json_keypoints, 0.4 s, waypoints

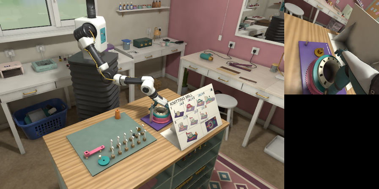R 594 -246 873, 0 0 -100, 97 23 1, 96, tips 15 -33 110, 22 126 110, 4 127 112, -12 126 108, -30 121 88. Base. Camera 749 -1390 1672, -22 84 -51, 96 26 2
{"arm": {"points": [593.3, -246.6, 992.7, 537.4, -259.4, 872.4, 650.4, -233.2, 873.0], "thumb": [15.2, -32.8, 110.0], "index": [21.6, 125.9, 110.3], "middle": [4.0, 126.7, 111.6], "ring": [-12.1, 126.4, 108.4], "little": [-29.6, 121.3, 87.6]}, "base": [0.0, 0.0, 0.000]}

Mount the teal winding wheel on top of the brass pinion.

{"arm": {"points": [593.6, -246.5, 1036.8, 537.6, -259.3, 916.6, 650.5, -233.1, 917.1], "thumb": [15.1, -32.7, 110.3], "index": [21.5, 125.8, 110.3], "middle": [4.1, 127.6, 110.9], "ring": [-12.0, 125.8, 108.8], "little": [-29.5, 122.1, 87.7]}, "base": [0.1, 0.0, 0.000]}
